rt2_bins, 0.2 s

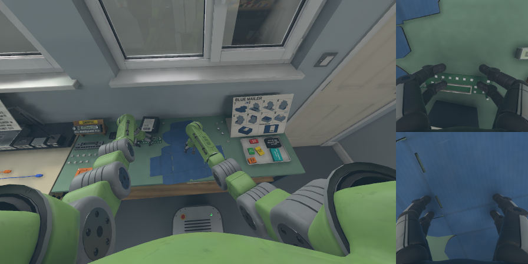R 523 -11 18, 0 0 -100, 12 99 0, 117, tips 18 -67 147, 18 67 147, -18 67 147, -18 -68 147. L 595 348 23, -1 -10 -100, -1 100 -10, 59, tips 18 38 140, 18 -36 139, -18 -37 139, -18 38 139. Base. Camera 106 -2 865, 56 -4 -83, -6 -100 0

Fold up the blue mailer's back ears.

0 128 128 136 128 128 128 53 128 131 128 128 123 128 128 123 128 128 133 128 126 126 136 128 127 128 165 128 122 128 128 131 132 128 131 132 128 125 133 128 128 128
